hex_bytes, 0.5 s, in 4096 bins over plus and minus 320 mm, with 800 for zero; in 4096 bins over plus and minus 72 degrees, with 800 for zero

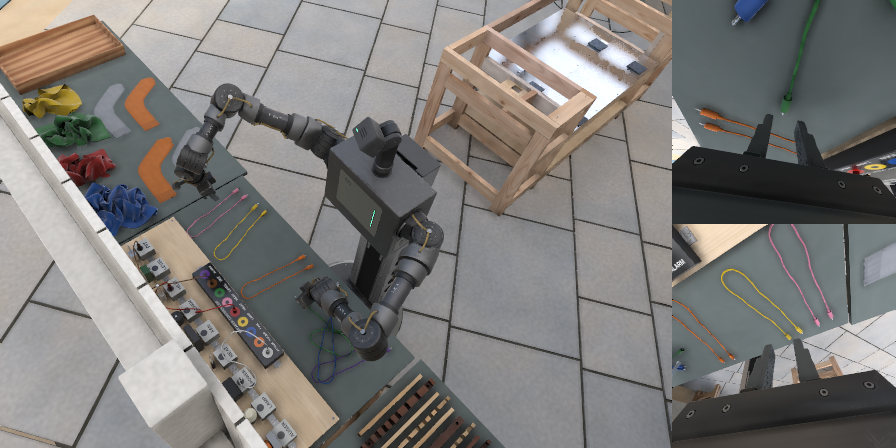R -324 1501 1118, 30 94 17, -49 0 87, 27. L 30 1688 799, -35 89 29, -64 0 -77, 31. Base. Camera 1745, 8 83 56, 100 -9 0

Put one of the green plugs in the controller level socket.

800800800800800800C0B8378008A28137FC806C7F800800800
